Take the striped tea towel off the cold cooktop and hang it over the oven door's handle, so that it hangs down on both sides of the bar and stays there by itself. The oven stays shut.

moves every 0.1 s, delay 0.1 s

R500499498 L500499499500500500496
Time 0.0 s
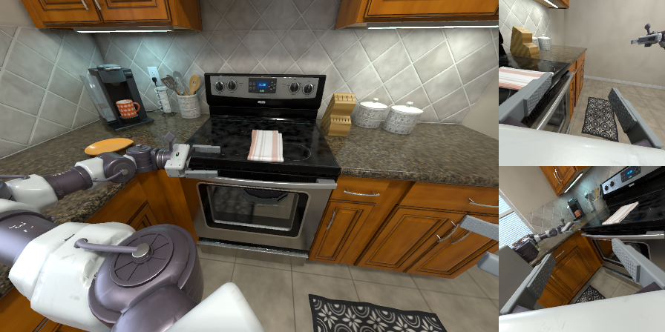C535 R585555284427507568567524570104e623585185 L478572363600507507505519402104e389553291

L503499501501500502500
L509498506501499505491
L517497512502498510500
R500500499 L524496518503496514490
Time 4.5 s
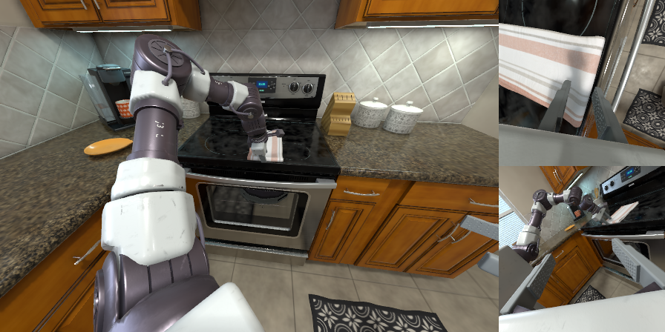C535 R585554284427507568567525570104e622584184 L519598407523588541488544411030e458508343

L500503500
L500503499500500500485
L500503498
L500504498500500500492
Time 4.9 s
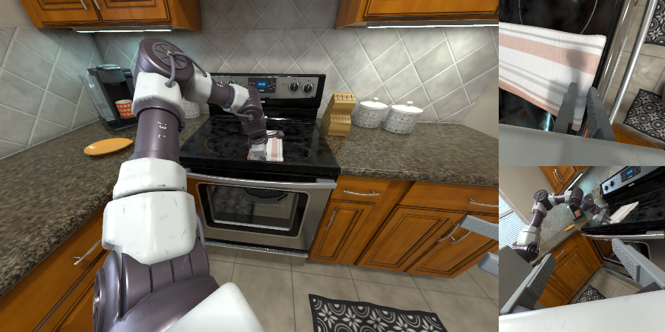C535 R585554284427507568567525570104e622584184 L519600407523589541488544411012e459508343

L500503498500500500495
L500503498
hold
L500501498
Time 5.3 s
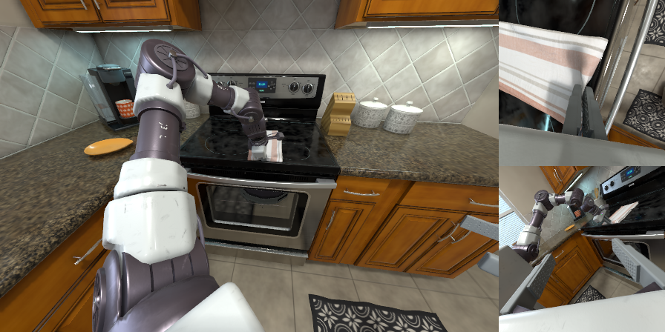C535 R585554284427507568567525570104e622584185 L520601407523588541488544411006e459509344

hold
L499500498500500500490
hold
hold
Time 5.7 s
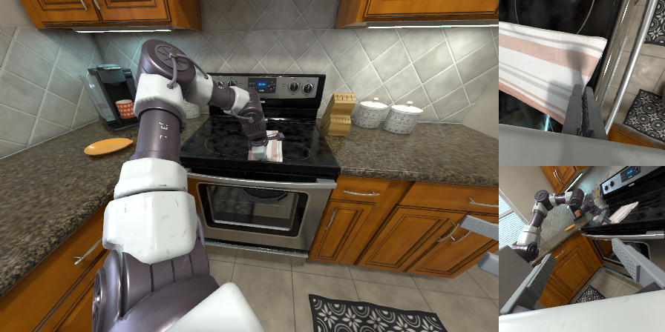C535 R585554284427507568567525570104e622584185 L520601407523588541488544411005e458509344

L499490497500500500500
L499478494
L498461491501500499500
L498449488502500499500
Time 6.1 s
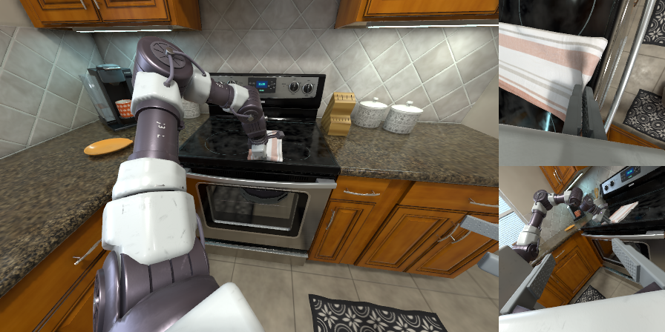C535 R585554284427507568567525570104e622584184 L519596406523588541488544411005e457505340

L498440487503499500500
L498439486503499500500e496474478
L498438486
L498439486502500500500e495480480
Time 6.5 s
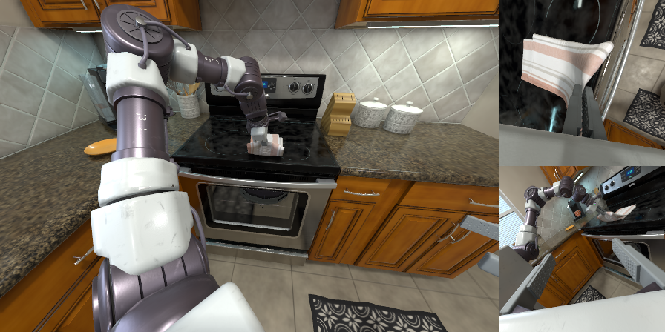C535 R584554284427507568567524570104e622584185 L519574401524586544489548413005e453495332

L497439485502499500500e496483482
L498440484503499500500e497487486
L497440482e499488486
L497440481502500500500e503486485
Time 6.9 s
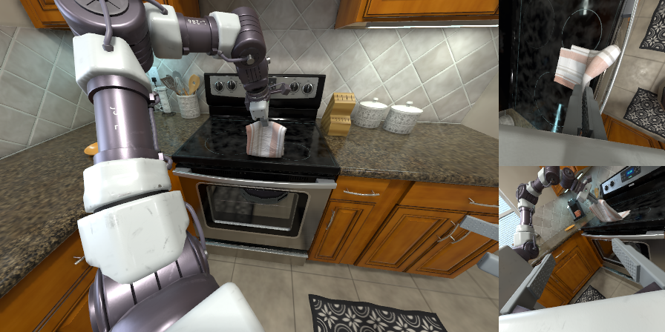C535 R585555284427507568567525570104e622585184 L518551396524585547490550414005e450490325

L497440480502499500500e507481479
L497441480502499500500
L498443479502499500500
L498447480502500500500e514482478
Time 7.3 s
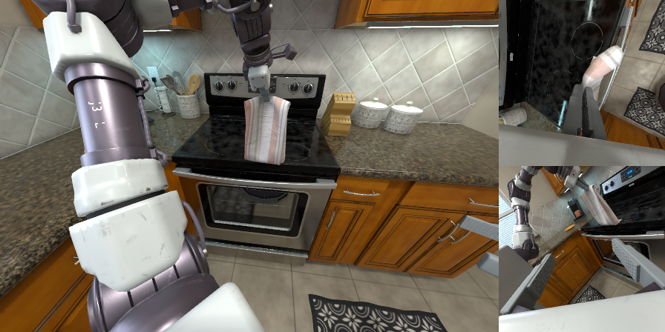C535 R585555284427507568567525570104e622585184 L517529389523584549491552415005e453482315

L498458483502500500500e513490489
L497470488e511497499
L498485495e508500503
hold
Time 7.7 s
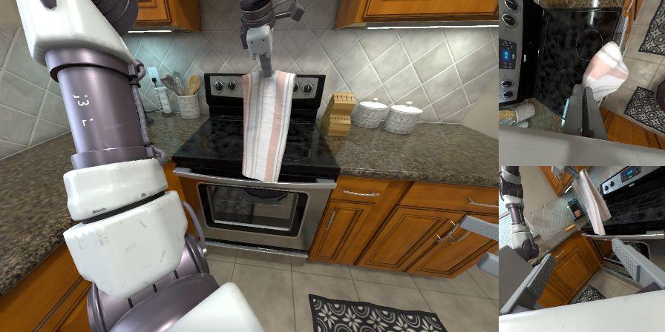C535 R585555284427507568567525570104e622585185 L516514383524583551491554416005e456479313

hold
hold
L499499498
hold
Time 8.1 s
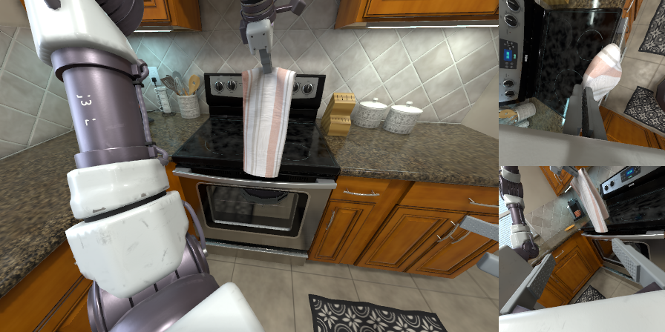C535 R585555284427507568567525570104e622585185 L516513383523583551491554416005e456479313

hold
hold
L499500498
hold
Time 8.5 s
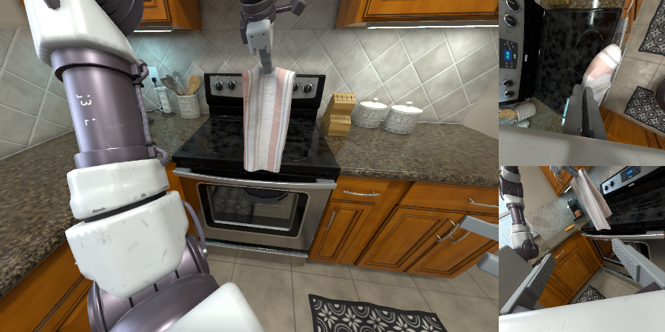C535 R585555284427507568567525570104e622585185 L516513383523583551491554416005e456479313

hold
hold
L499499499
hold
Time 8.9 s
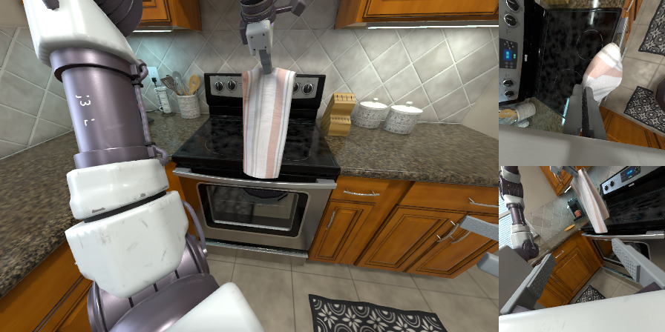C535 R585555284427507568567525570104e622585185 L516514383523583551491554416005e456479313

hold
hold
hold
hold
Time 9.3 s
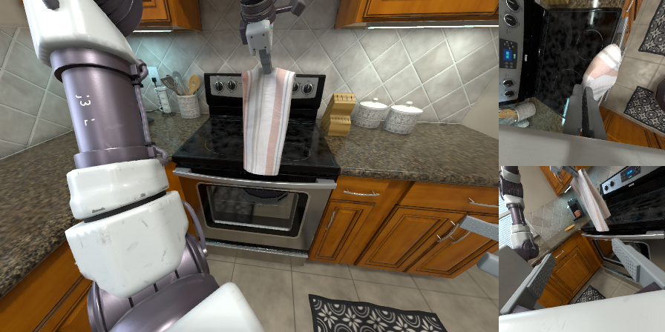C535 R585555284427507568567525570104e622585185 L516514383523583551491554416005e456479313

hold
hold
hold
hold
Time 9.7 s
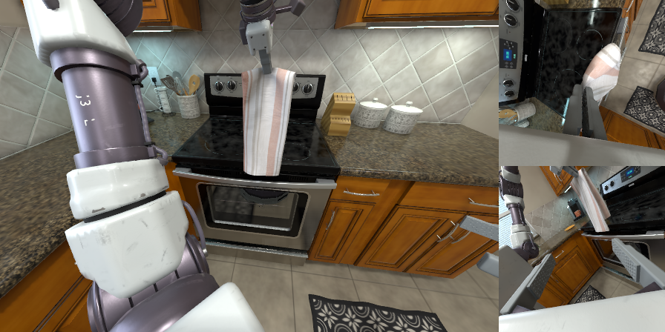C535 R585555284427507568567525570104e622585185 L516514383523583551491554416005e456479313

hold
hold
hold
hold
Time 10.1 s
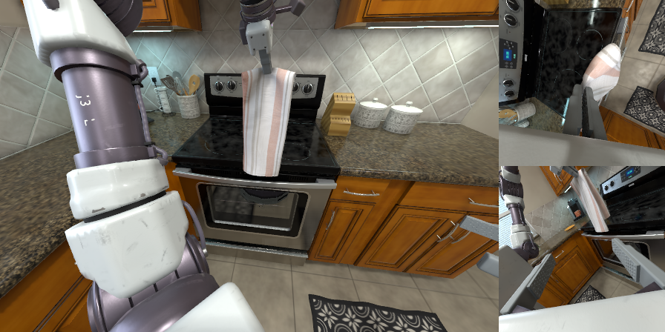C535 R585555284427507568567525570104e622585185 L516514383523583551491554416005e456479313

hold
hold
hold
hold
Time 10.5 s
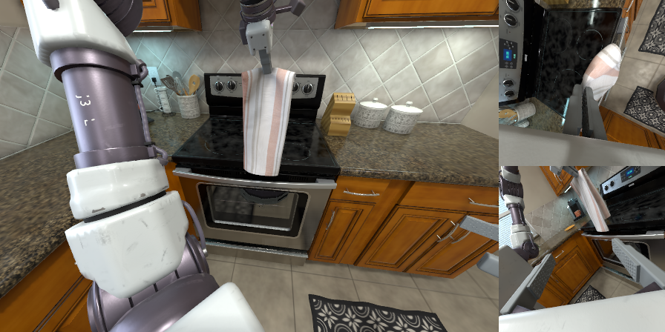C535 R585555284427507568567525570104e622585185 L516514383523583551491554416005e456479313

hold
hold
hold
hold
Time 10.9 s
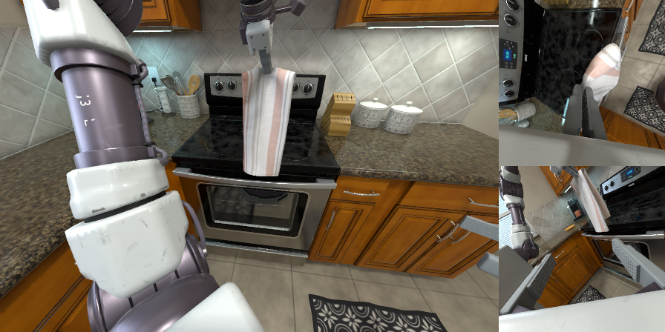C535 R585555284427507568567525570104e622585185 L516514383523583551491554416005e456479313

L500509499e496503502
L500520500e490506504
L500533500e484511510
L500538502501500499500
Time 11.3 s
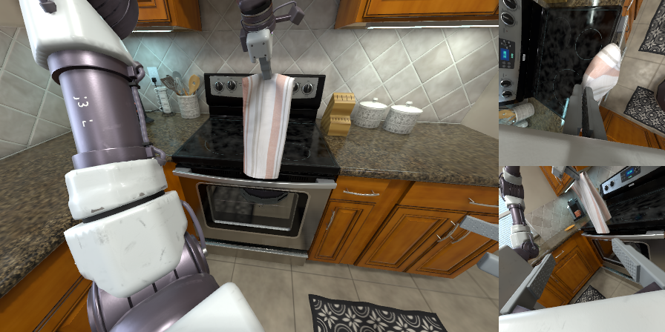C535 R585555284427507568567525570104e622585185 L516520383523583551491554416005e452481314

L500538505
L501534509500500500500
L502530513499500500500
L503528516498500500500
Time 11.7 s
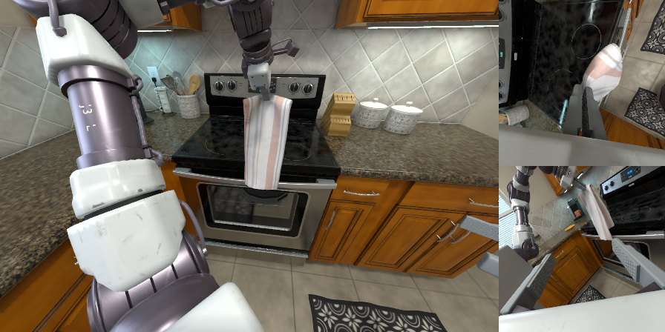C535 R585555284427507568567525570104e622585185 L517535387523583551492554416005e448487321

L502526517
L501526517499500500500
L501528514499500500500
L501531511499500500500
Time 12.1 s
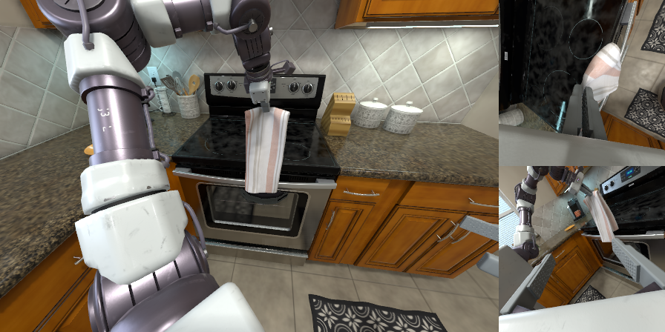C535 R585555284427507568567525570104e622585184 L518546393523584549492552415005e449492327

L501537505499500500500
L500544501498500500500e497522519
L499550497e495526520
L499554496499500500500e496527520
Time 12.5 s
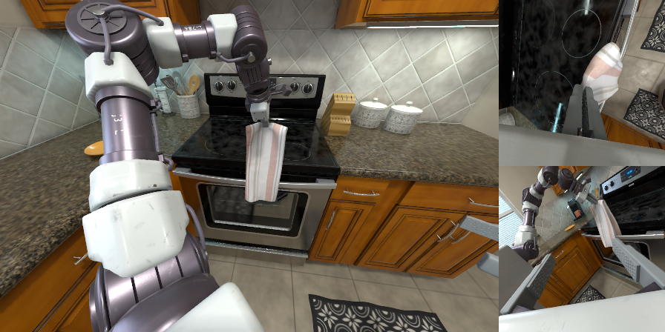C535 R585555284427507568567525570104e622585184 L518562395523585547492550414005e447500334

L499557495499500500500
L499559495
L499560495499500500500
L499560495499500500500
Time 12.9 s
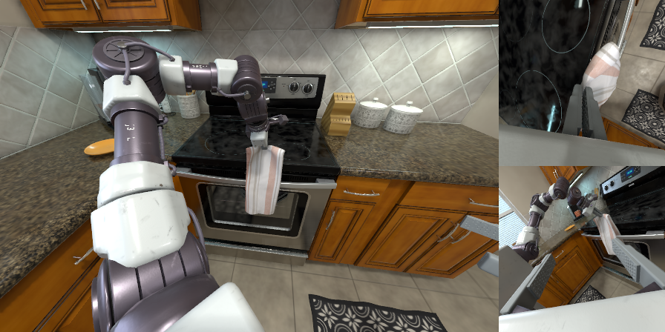C535 R585554284427507568567525570104e622584184 L518585394522586546492549413005e446510340

L500559495499500500500
L499556495499500500500
L499547496
L499537497
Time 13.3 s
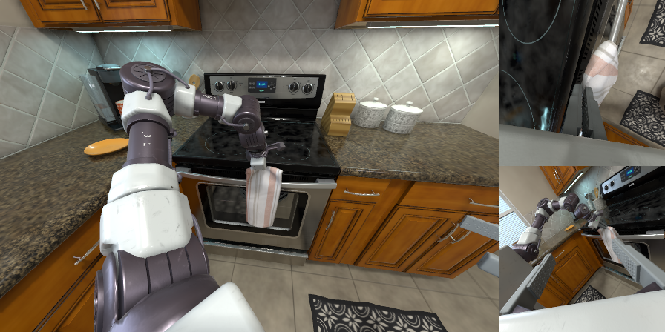C535 R585554284427507568568525570104e622584184 L518607393522587545491548413005e448519346

L499527497
L499521497e504514507
L500512498e503510505
L500505499499500500500e501503502
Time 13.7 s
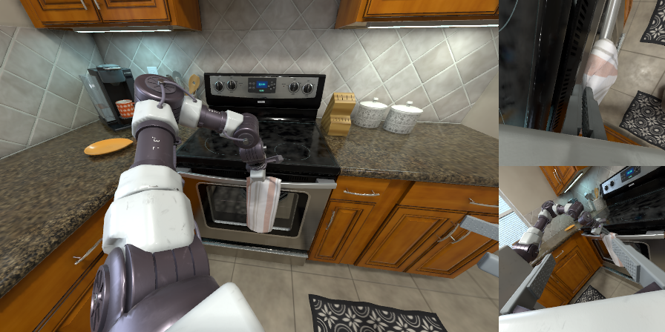C535 R585554284427507568567525570104e622585184 L518617392522586545492548413005e449524349

hold
hold
hold
hold
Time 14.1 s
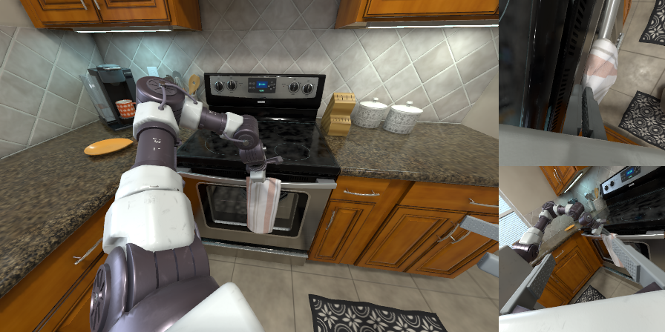C535 R585554284427507568567525570104e622585184 L518617392522587544491547412005e449524349

hold
L500498499
hold
L500498499
hold
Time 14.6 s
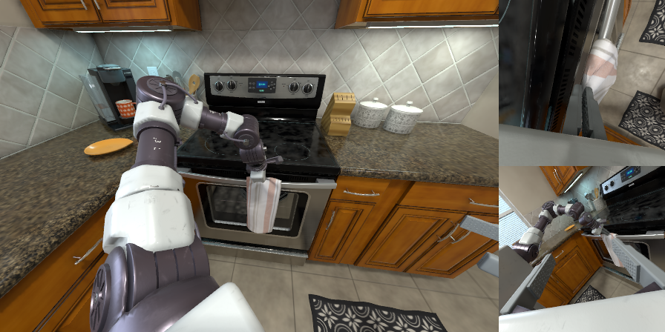C535 R585554284427507568567525570104e622585184 L518617392522587544491547412005e450524349

hold
hold
L500498499500500500525
hold
hold
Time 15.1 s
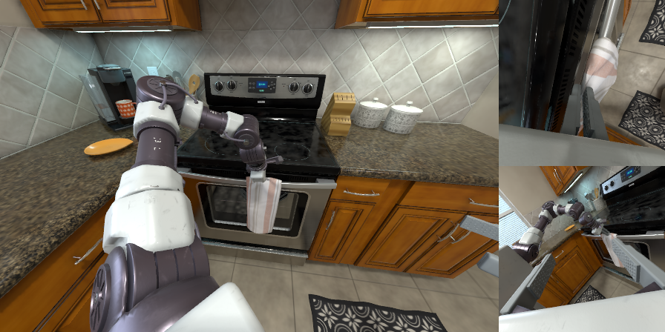C535 R585554284427507568567525570104e622585184 L518617392522587544491547412012e450524349

hold
hold
hold
L499497498501500500503
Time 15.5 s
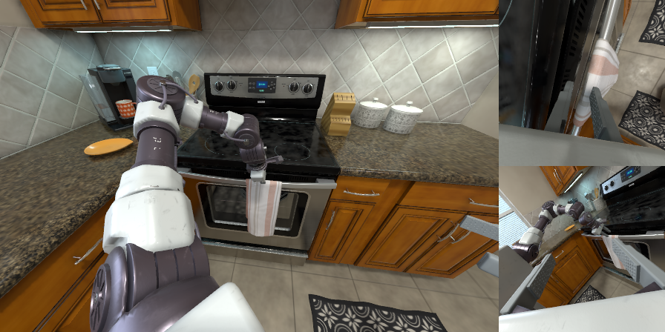C535 R585554284427507568567525570104e622585184 L518617392522587544491547412030e450524349

L497491495
L495484491500500500508
L493477487
L492470484500500500510
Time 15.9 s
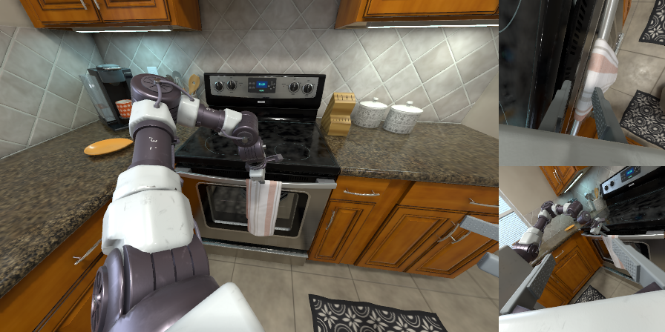C535 R585554284427507568567525570104e622585184 L517612390522587544491547412038e447522347

L490462480
L489456477500500500514
L488453475
L489457477500500500509
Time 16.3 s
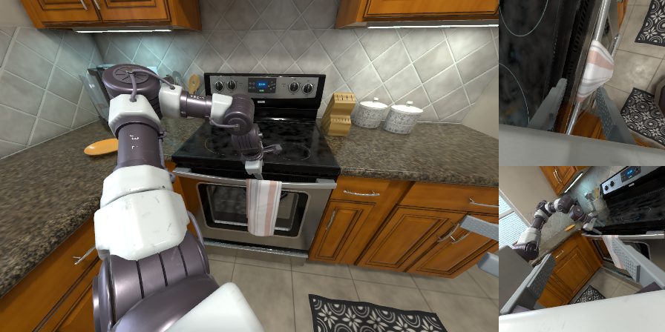C535 R585554284427507568567525570104e622585184 L513596382523587545491547412056e440516341

L490466482
L493477488
L496489493e499496497
L499496497e502499501
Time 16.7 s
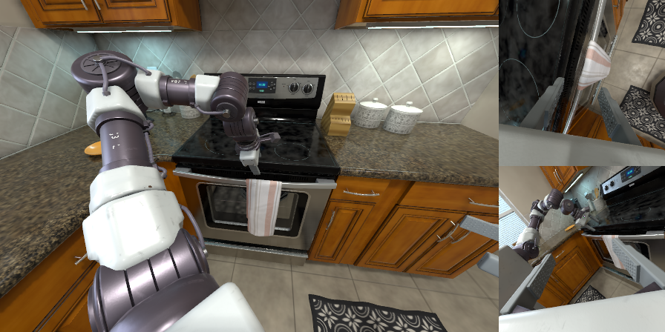C535 R585554284427507568567525570104e623585185 L510586377523586545491547412061e436512337

Le503500502
hold
hold
hold
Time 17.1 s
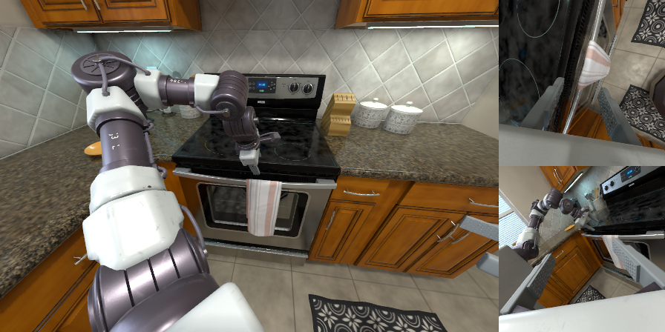C535 R585555284427507568567525570104e622585184 L510587377523587544491547412061e436513337

hold
hold
hold
hold
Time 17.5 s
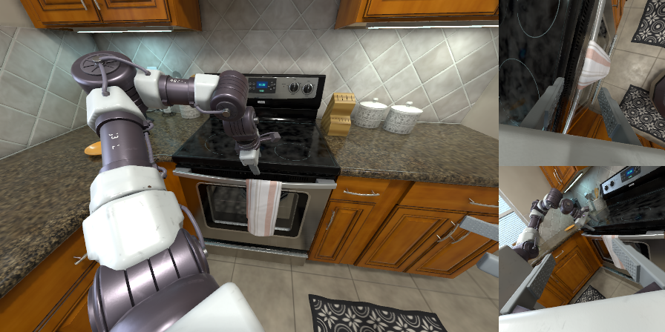C535 R585555284427507568567525570104e622585184 L510587377523587544491547412061e436513337

hold
hold
hold
hold
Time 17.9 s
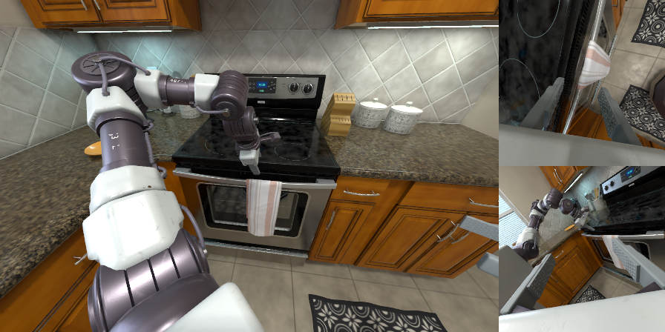C535 R585555284427507568567525570104e622585184 L510587377523587544491547412061e436513337

done
